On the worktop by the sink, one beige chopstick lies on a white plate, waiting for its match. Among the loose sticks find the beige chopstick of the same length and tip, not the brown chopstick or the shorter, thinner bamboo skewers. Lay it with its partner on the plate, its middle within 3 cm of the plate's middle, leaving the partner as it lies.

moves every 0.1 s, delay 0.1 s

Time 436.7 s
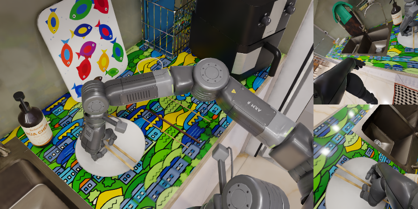C549 R463683368531589534440546435006t518532607i518562608m506544574r490540565l479540559e537626384 L509645289500600500599500510096t515512623i521394624m504394625r487393622l472396602e540607213

R511463491
R512464490500500500500
R512468490
R511472491
R509479493
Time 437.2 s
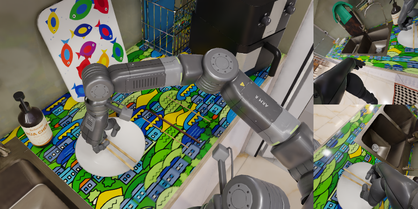C549 R468666363530589534440546435006t518532607i518562608m506544574r490540566l479539559e540619384 L509645289500600500599500510096t515512623i521394624m504394625r487393622l472396602e540607213

R506485494
R504492497
hold
hold
hold
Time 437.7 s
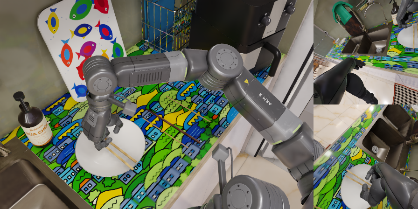C549 R470661362531589534440546435006t518532607i518562608m506544574r490540566l479539559e541617384 L509645289500600500599500510096t515512623i521394624m504394625r487393622l472396602e540607213

hold
hold
hold
hold
hold
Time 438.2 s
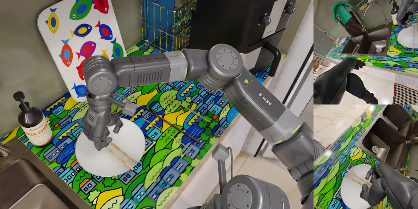C549 R470661362531589534440546435006t518532607i518562608m506544574r490540566l479539559e541617384 L509645289500600500599500510096t515512623i521394624m504394625r487393622l472396602e540607213

hold
hold
hold
hold
hold
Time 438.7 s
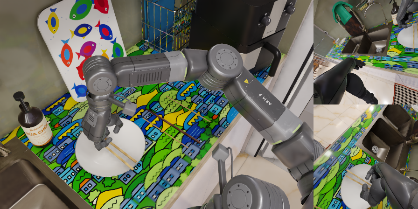C549 R470661362531589534440546435006t518532607i518562608m506544574r490540566l479539559e541617384 L509645289500600500599500510096t515512623i521394624m504394625r487393622l472396602e540607213

hold
hold
hold
hold
hold
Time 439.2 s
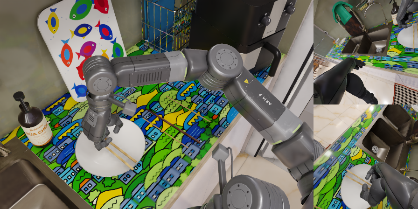C549 R470661362531589534440546435006t518532607i518562608m506544574r490540566l479539559e541617384 L509645289500600500599500510096t515512623i521394624m504394625r487393622l472396602e540607213

done
